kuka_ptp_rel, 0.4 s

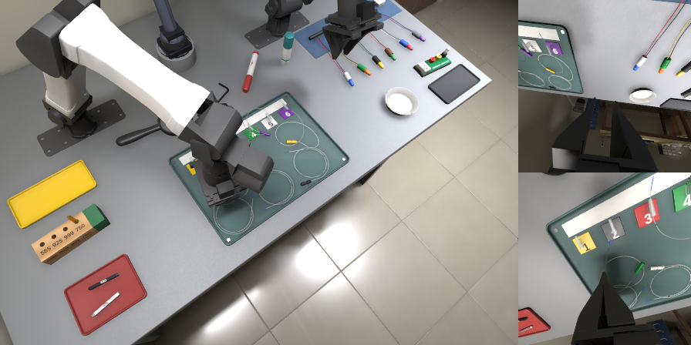R joints 27 28 87 67 91 40, 363 -121 47, -1 -3 -100, 22 97 -3, 0. L joints 6 -23 122 51 89 -1, 309 272 136, 50 -7 -86, 12 99 -2, 30. Camera 638 -242 700, -30 29 -91, 59 80 6

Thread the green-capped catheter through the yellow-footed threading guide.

R: PTP_REL {A1 0.08, A2 2.90, A3 -2.76, A4 -0.40, A5 -0.15, A6 -22.93}
